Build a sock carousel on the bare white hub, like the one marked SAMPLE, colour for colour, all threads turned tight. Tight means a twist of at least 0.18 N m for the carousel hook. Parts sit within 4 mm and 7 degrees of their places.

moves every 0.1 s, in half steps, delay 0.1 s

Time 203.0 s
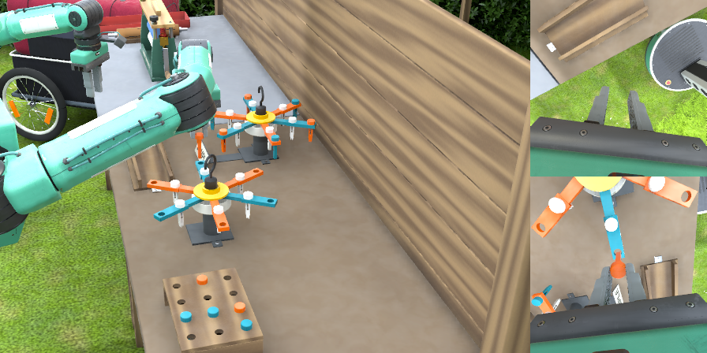C529 R462713675500600500403500476021e465647582 L387700716501600499465500406028e304669749

R498498498
hold
R498500500
R500506502502498500500
R500522502
R500544500
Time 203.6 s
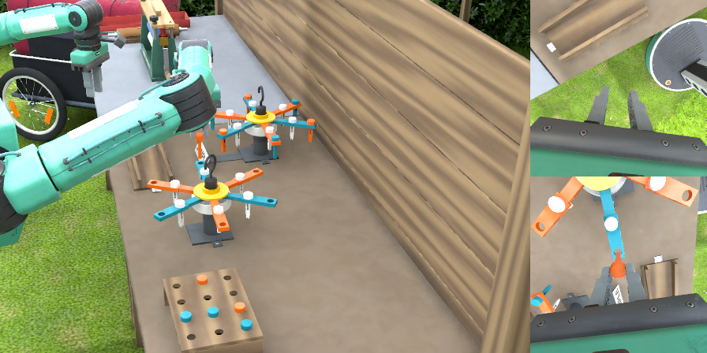C529 R462713675500600500403500476021e465647582 L387700716501600499465500406028e304669749

R500560500
R500566498
R498558498
R498536498
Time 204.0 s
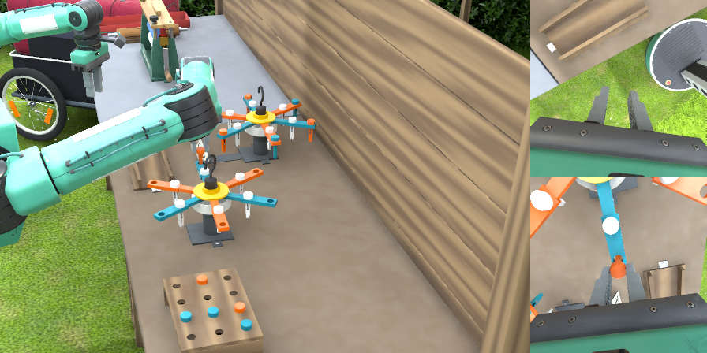C529 R462725676500600500403500475021e466653583 L387700716501600499465500406028e304669749

R498516498
R498504498
R499500496500500500511
hold
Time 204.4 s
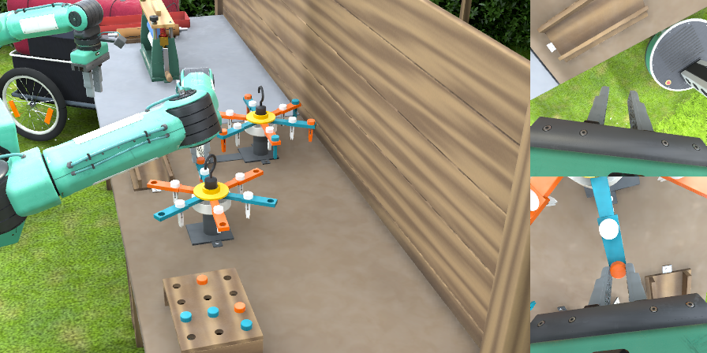C529 R462731676500600500403500475021e467656584 L387700716501600499465500406028e304669749

hold
hold
hold
hold
R498480498
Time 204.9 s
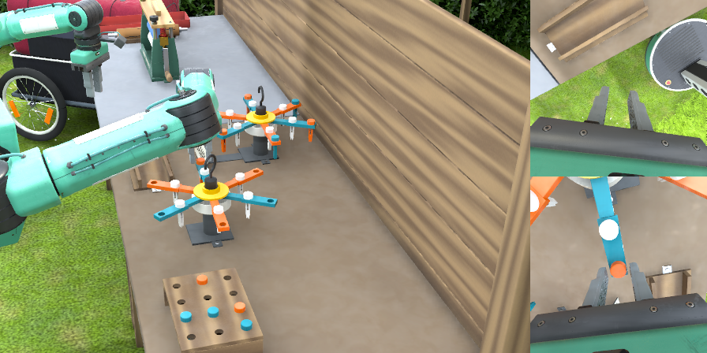C529 R462731676500600500403500475032e467656584 L387700716501600499465500406028e304669749

R495464493500500498506e495476497
R483458474
R470464450
R461478417
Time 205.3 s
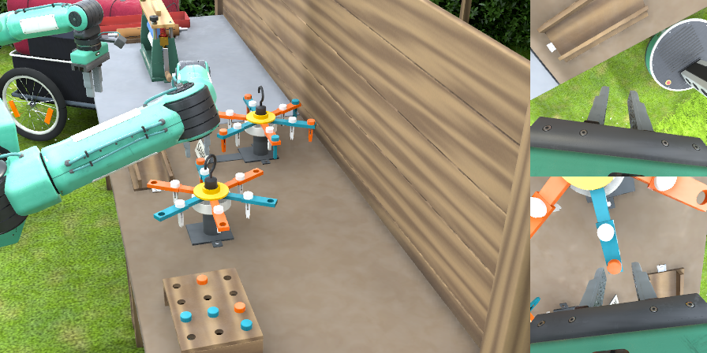C529 R459724672501600500403501475038e466652581 L387700716501600499465500406028e304670749

R460492388
R470498372500498502500
R481500366e519484388
R491500367
